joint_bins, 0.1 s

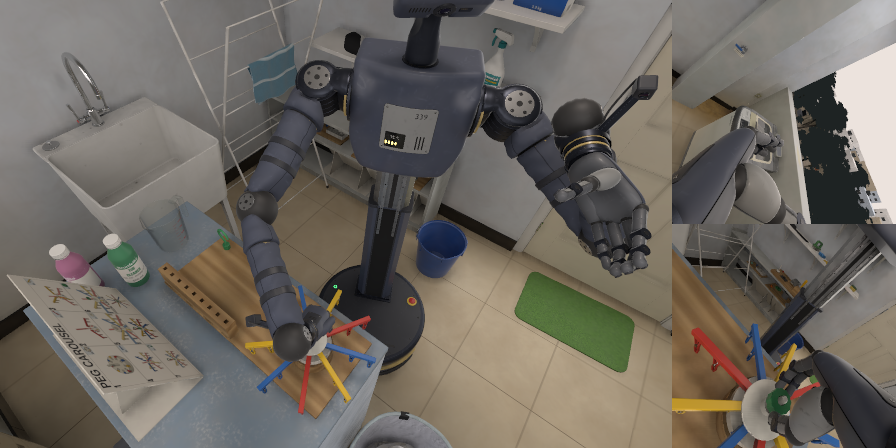R joints 60 18 -70 54 87 -107 -134, 507 -147 131, 0 0 -100, -98 17 0, 26, tips 15 26 124, 24 68 125, 6 67 125, -10 42 56, -22 42 51. L joints 56 41 -12 139 28 -103 145, 515 247 656, 85 -52 4, -50 -80 34, 96, tips 15 12 123, 21 -106 124, 4 -106 125, -13 -107 122, -28 -104 102. Torso joints 920. Base. Camera 877 -25 1003, -64 -12 -76, -21 98 2

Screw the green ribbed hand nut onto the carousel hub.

126 132 129 130 136 137 145 28 127 131 126 129 127 127 127 126 128 128 129 127 128 128 128 127 128 128 128 128 128 128 255 128 128 128 128 128 128 128 128 128 128 128 128 128 128 128 129 128 128 128
